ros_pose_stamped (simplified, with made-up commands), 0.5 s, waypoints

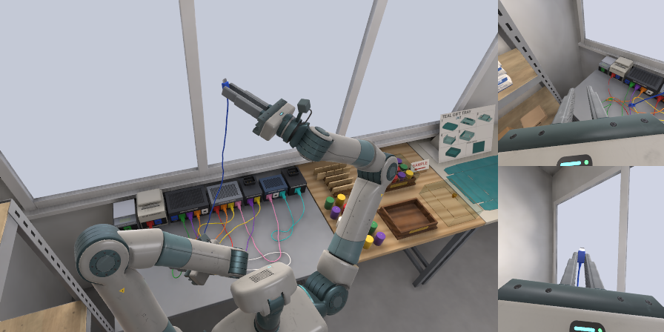R 476 -100 897, 85 48 23, 52 -85 -13, 17. L 366 154 403, 64 51 -57, 62 -79 0, 30. Base. Camera -183 212 1348, 61 -35 -71, -47 -88 3
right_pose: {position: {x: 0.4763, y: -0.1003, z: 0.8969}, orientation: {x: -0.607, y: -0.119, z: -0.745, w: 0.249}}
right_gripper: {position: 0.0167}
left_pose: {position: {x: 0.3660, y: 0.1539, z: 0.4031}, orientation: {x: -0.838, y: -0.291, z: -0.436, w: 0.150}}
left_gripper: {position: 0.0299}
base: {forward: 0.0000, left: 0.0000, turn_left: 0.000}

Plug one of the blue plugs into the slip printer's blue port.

right_pose: {position: {x: 0.4762, y: -0.1004, z: 0.8970}, orientation: {x: -0.607, y: -0.119, z: -0.745, w: 0.249}}
right_gripper: {position: 0.0000}
left_pose: {position: {x: 0.3660, y: 0.1537, z: 0.4031}, orientation: {x: -0.838, y: -0.292, z: -0.437, w: 0.149}}
base: {forward: 0.0001, left: 0.0000, turn_left: 0.000}
